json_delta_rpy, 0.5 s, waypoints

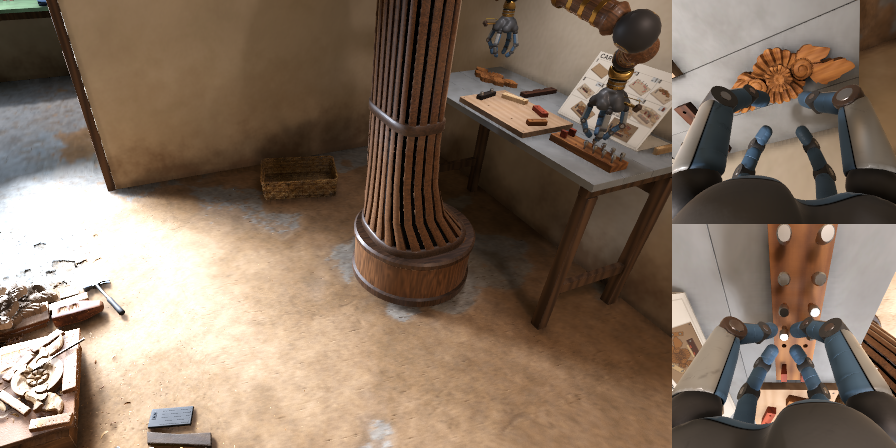R 474 -438 81, 0 0 -100, -72 70 0, 32, tips 0 -26 179, 25 0 178, 0 26 179, -26 0 178. L 686 433 143, 0 0 -100, -44 90 0, 62, tips 0 41 179, 41 0 179, 0 -41 179, -41 0 178. Base. Camera -1059 -1568 808, 31 75 -58, 93 -37 1

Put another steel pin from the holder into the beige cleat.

{"right": {"position": {"x": -1.1, "y": 2.6, "z": -6.0}, "rotation": {"roll": -0.2, "pitch": 0.3, "yaw": 0.3}, "grip": 0.13, "thumb": {"thumb_x": 0.0, "thumb_y": 5.0, "thumb_z": 0.0}, "index": {"index_x": -4.0, "index_y": 0.0, "index_z": 0.0}, "middle": {"middle_x": 0.0, "middle_y": -6.0, "middle_z": -1.0}, "ring": {"ring_x": 4.0, "ring_y": 0.0, "ring_z": 0.0}}, "left": {"position": {"x": -0.1, "y": -0.1, "z": 0.2}, "rotation": {"roll": 0.1, "pitch": 0.3, "yaw": 0.1}, "thumb": {"thumb_x": 0.0, "thumb_y": 0.1, "thumb_z": 0.0}, "index": {"index_x": 0.1, "index_y": 0.0, "index_z": 0.0}, "middle": {"middle_x": 0.6, "middle_y": -0.5, "middle_z": 0.0}, "ring": {"ring_x": 0.3, "ring_y": 0.1, "ring_z": -0.1}}, "base": {"forward": 0.2, "left": -0.1, "turn_left": 0.0}}
